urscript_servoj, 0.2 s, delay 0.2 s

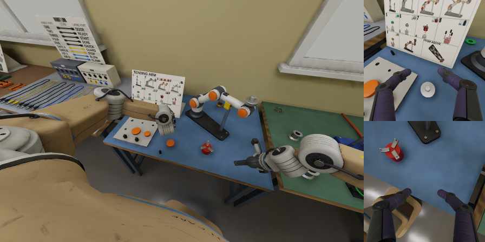R joints 78 23 -99 96 -56 -26 -149, 443 -102 114, 32 24 -91, 57 -82 -1, 55, tips 0 -36 146, 0 36 147. L joints 67 33 -102 83 -60 -76 -95, 521 400 113, 65 56 -52, 64 -77 -2, 56, tips 0 36 146, 0 -36 146. Torso joints 546. Base. Head 28 47. Camera 90 38 663, 60 32 -73, 47 -88 0
servoj([1.3639, 0.3984, -1.7200, 1.6756, -0.9837, -0.4534, -2.6083]) # right
rq_move(143) # right
set_thumb([0.000, -0.036, 0.146]) # right
set_index([0.000, 0.036, 0.147]) # right
servoj([1.1710, 0.5767, -1.7715, 1.4539, -1.0400, -1.3215, -1.6612]) # left
rq_move(142) # left
set_thumb([0.000, 0.036, 0.146]) # left
set_index([0.000, -0.036, 0.146]) # left
set_torso([0.546])
set_base([0.000, 0.000, 0.0000])
set_head([0.4887, 0.8192])

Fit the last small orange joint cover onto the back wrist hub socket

servoj([1.3639, 0.3986, -1.7200, 1.6770, -0.9837, -0.4542, -2.6075]) # right
rq_move(142) # right
set_index([0.000, 0.036, 0.146]) # right
set_index([0.000, -0.037, 0.147]) # left
set_base([0.029, -0.017, 0.2369])
set_head([0.4872, 0.8197])
